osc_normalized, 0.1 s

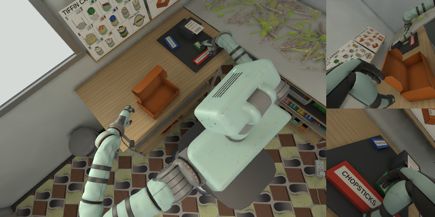R 501 -443 806, -1 0 -100, 100 1 -1, 60, tips 13 3 105, 18 75 105, 4 76 105. L 399 209 1011, 21 -27 -94, -57 75 -34, 36, tips 13 -15 104, 18 -63 106, 4 -63 105. Base. Camera 67 208 1764, 32 -17 -93, -66 -75 -9

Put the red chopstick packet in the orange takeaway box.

[0.000, 0.001, -0.039, 0.000, 0.000, 0.000, -0.49, 0.000, 0.000, 0.000, 0.000, 0.000, 0.000, 0.000, 0.000, 0.000, 0.000, 0.000, 0.000, 0.000, 0.000, 0.000, 0.11, 0.000, 0.000, 0.000, 0.000, 0.000, 0.000, 0.000, 0.000, 0.000, 0.000, 0.000, 0.000]
